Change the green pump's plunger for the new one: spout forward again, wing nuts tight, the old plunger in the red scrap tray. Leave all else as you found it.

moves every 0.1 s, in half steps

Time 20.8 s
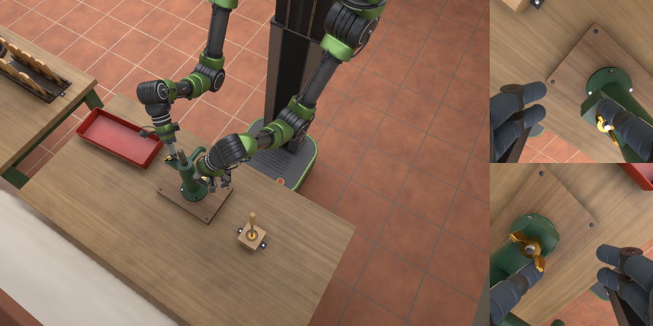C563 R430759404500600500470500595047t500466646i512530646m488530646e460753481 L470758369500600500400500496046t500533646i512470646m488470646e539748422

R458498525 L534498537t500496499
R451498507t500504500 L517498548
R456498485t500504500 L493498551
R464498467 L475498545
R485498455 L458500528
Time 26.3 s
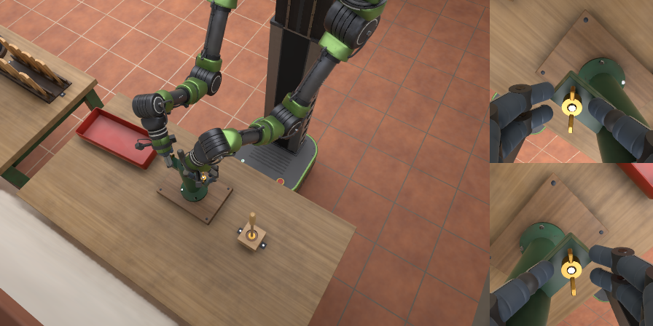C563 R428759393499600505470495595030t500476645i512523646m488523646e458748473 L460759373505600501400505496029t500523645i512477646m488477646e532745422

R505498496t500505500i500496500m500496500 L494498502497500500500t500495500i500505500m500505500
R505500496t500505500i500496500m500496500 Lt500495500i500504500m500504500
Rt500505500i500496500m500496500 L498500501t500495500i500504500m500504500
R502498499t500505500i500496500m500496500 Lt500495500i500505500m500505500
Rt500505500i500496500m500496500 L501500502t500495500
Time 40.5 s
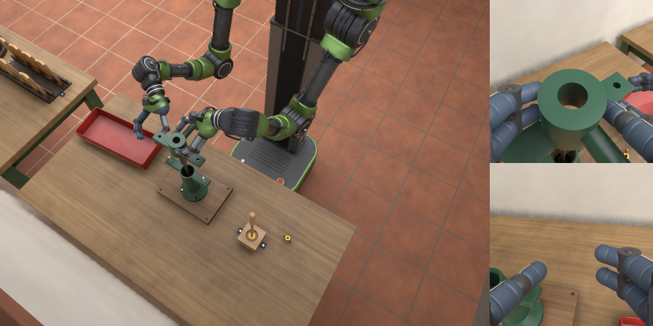C563 R413744405474546415404500529043t500469645i512529646m488529647e468761506 L445716384418550473469500595049t500533644i512468646m488467647e540749424

R552496493483496504500 L545476445500486503500
R558496490481496506500 L564486424498480504500
R559494489481496506500 L578494407498476504500
R560496491481496506500 L587496399498474504500
R559496489481496506500 L592496398498472504500
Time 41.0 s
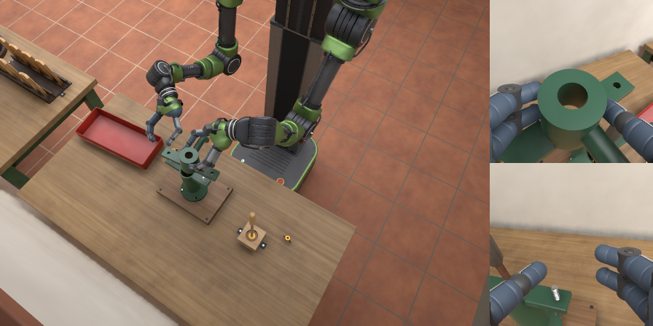C563 R424744402475533409404500527043t500469645i512529646m488529647e477763513 L458713367422548461456500590049t500533644i512468646m488467647e545749419

R559496489480496504500 L594496401498472504500
R558494490480496504500 L598496406498472504500
R559496492480496504500 L602496410497472503500
R556496492481496506500 L606496415497472503500
R552496493483496504500 L610496419497472503500
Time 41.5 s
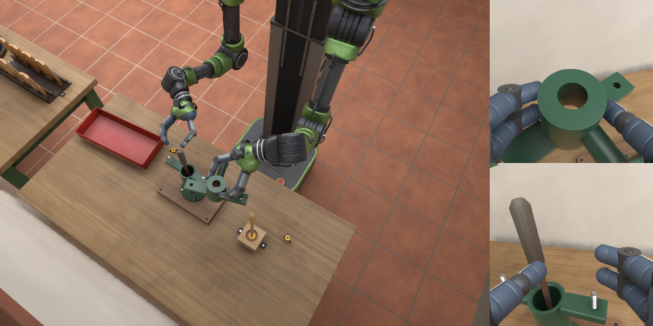C563 R437743399476519405403500524043t500469645i512529646m488529647e483763520 L479713345430546445439500579049t500533644i512468646m488467647e555750416

R545496491485498505500 L612496425497472503500
R536498487487498503500 L615496428497472503500
R530498485490498503500 L617496434497472503500
R521498482491498502500 L621496439497472503500
R515498477493498501500 L624494445497472503500
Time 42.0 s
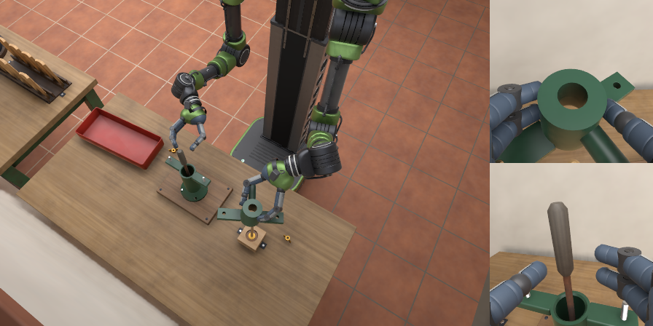C563 R445742396478510403403500523043t500469645i512529646m488529647e485763523 L504714328442543431424500565049t500533644i512468646m488467647e564751414

R509500474 L625494449497472503500
R504500471497498500500 L626494453497474503500
R498500470 L628496459497474503500
R495500470498500501500 L628494465496474501500
R495500473 L623494469496474501500
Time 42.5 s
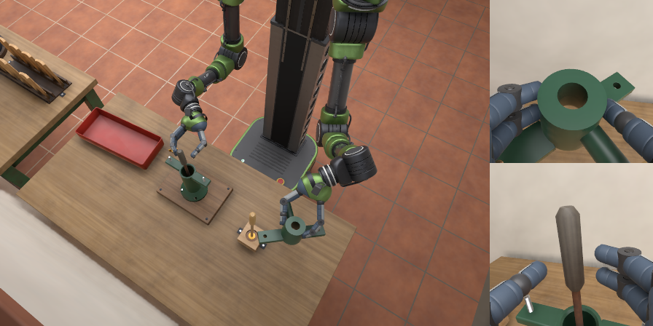C563 R445742389478508403402500522043t500469645i512529646m488529647e482763518 L532714316456540420413500549049t500533644i512468646m488467647e574752414

R495500478 L603494475496478501500
R494500484 L578494483497482503500
L543494492
L518494500
hold
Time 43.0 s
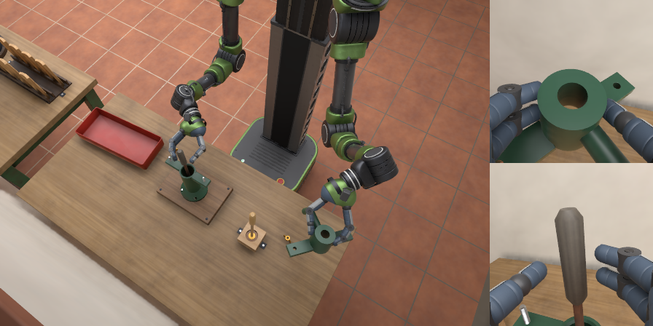C563 R445743384478507403402500522043t500469645i512529646m488529647e480763515 L548714311465538415408500538049t500533644i512468646m488467647e579752415

hold
hold
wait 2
R500496506 L498494507
R498496507 L497492508
hold
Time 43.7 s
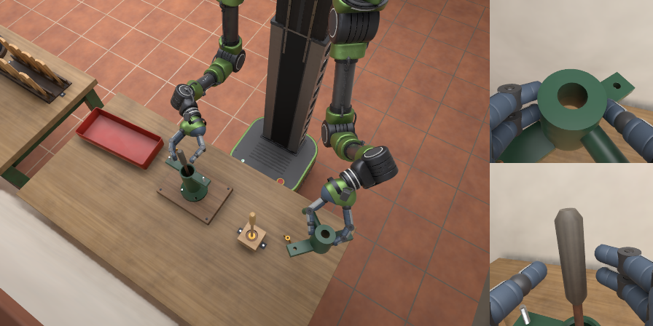C563 R444743385478507403402500522043t500469645i512529646m488529647e480763515 L548714312465538414407500538049t500533644i512468646m488467647e579752415

R498498507
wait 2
Lt500468489i500526492m500529491
Rt500504500i500496500m500495500
R498500501
R497500500i500496500m500495500
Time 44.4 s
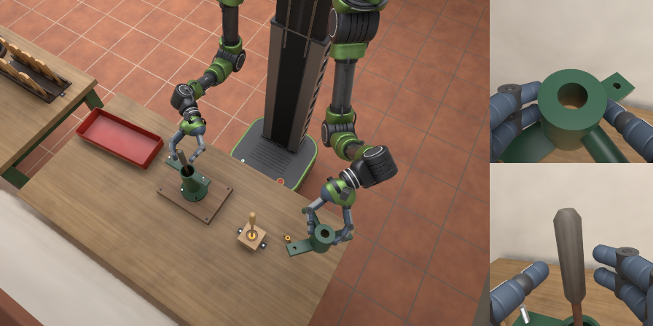C563 R444743385478507403402500522037t500472645i512526646m488526647e480763516 L548714312465538414407500538049t500533644i512468646m488467647e579752415

Rt500504500i500496500m500495500
Ri500496500m500495500
Rt500504500i500496500m500495500
Rt500504500i500496500m500495500
Ri500496500m500495500
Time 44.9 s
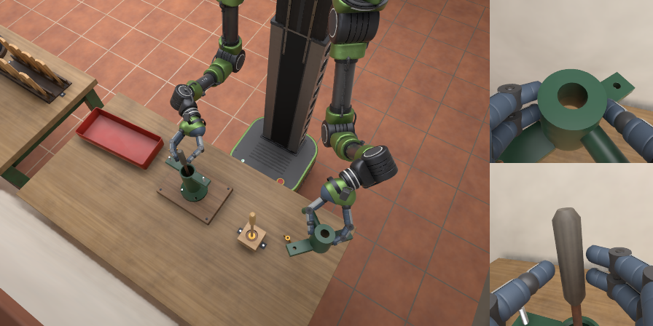C563 R444743384478507403402500522026t500477645i512521646m488519647e480763515 L548714312465538414407500538049t500533644i512468646m488467647e579752415

Rt500504500i500496500m500495500
Rt500504501i500496501m500495500
Ri500496501m500495500
Rt500499500i500496500m500500499
Ri500494500
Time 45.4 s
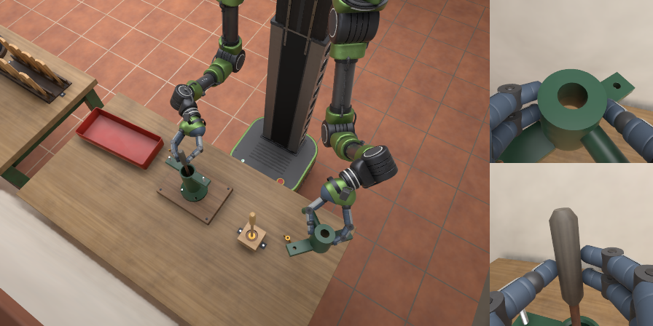C563 R444743385478507403402500522019t500480646i512516647m488516647e480763515 L548714312465538414407500538049t500533644i512468646m488467647e579752415

Rt500506498i500496498m500495498
Rt500519493i500489495m500486495
Rt500530486i500481491m500478491
Rt500532482i500476488m500475488
Rt500530483m500474488
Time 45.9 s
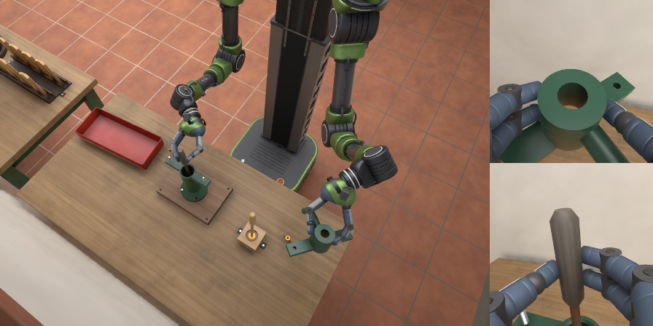C563 R444743385478507403402500522014t500483644i512514646m488515646e480763515 L548714312465538414407500538049t500533644i512468646m488467647e579752415

R500492503t500529484
R500480503
R500458503
R501434504
R500410506497498500500
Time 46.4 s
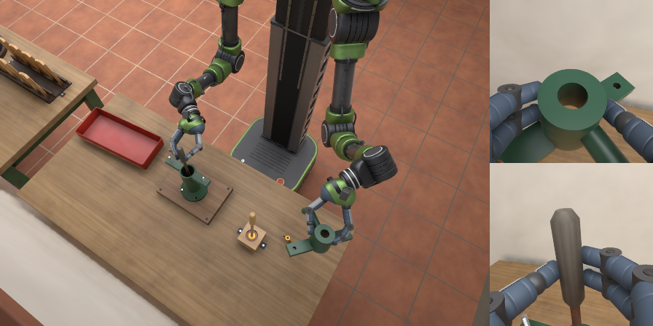C563 R444737384478508403402500522014t500484644i512514646m488515646e479763513 L548714312465538414407500538049t500533644i512468646m488467647e579752415

R500388506 L500494506
R498374504
R500366503
R498370504
R497382508t500527486m500473487
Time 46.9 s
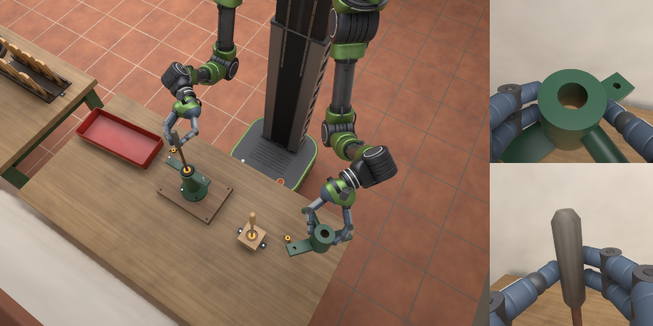C563 R444712384479507402402500521013t500484643i512514646m488515646e472761502 L547714312465538414407500538049t500533644i512468646m488467647e579752415

R487402516499502498500
R471424527497502497500
R450444543497502497500
R427460559496502495500
R410468574498502494500
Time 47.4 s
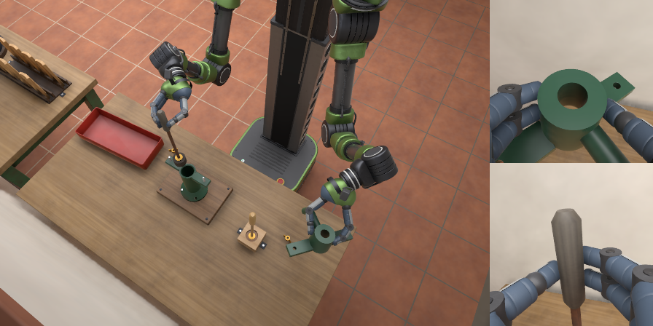C563 R437696390478506403403502522013t500484644i512514646m488515646e464759494 L548714312465538414407500538049t500533644i512468646m488467647e579752415

R400474580496502493500
R397480583496504493500
R397492583496504493500
R397508583496504493500t500526487i500475488m500472486
R400528580496504493500
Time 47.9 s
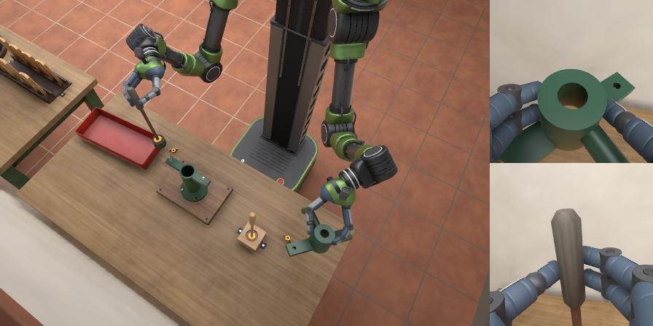C563 R415693407476505403403508524013t500484644i512514646m488515646e456757499 L547714312465538414408500538049t500533644i512468646m488467647e579752415

R406548578496504493500
R414566571
R421582565496502495500
R429592558498502494500
R433598554498502494500
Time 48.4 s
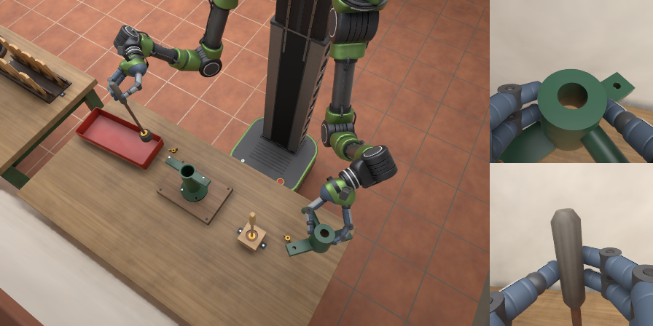C563 R396708422475504403404513525013t500484644i512514646m488515646e457759507 L547713312465538414407500538049t500533644i512468646m488467647e579752415

R438602553499504496500
R438602553499504496500
R439600552499504496500
R445590547499502496500
R456572538
